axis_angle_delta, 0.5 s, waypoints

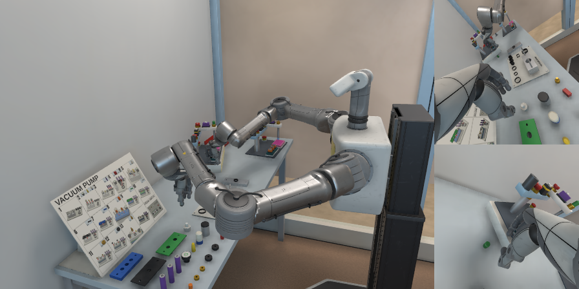R 706 -276 852, 0 -1 -100, 80 -60 1, 17, tips 16 27 122, 17 75 124, 7 47 80, -11 43 71. L 645 218 932, 0 0 -100, -11 99 0, 37, tips 14 -24 134, 26 -77 135, 7 -78 135, -11 -43 71. Base. Camera 145 1240 1583, 31 -88 -36, -95 -31 -5

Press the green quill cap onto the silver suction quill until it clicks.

right position: 1.3 2.3 -3.0; rotation: 0.05 -0.19 0.98 2.8; thumb: 0.0 0.0 0.0; index: 0.0 0.0 0.0; middle: 0.0 0.0 0.0; ring: 0.0 0.0 -0.1
left position: 0.0 0.0 0.0; rotation: -0.89 -0.25 0.39 0.8; thumb: 0.0 0.0 0.0; index: 0.0 -0.1 0.0; middle: 0.0 0.0 0.0; ring: 0.0 0.0 0.0
base: 0.0 0.0 0.0
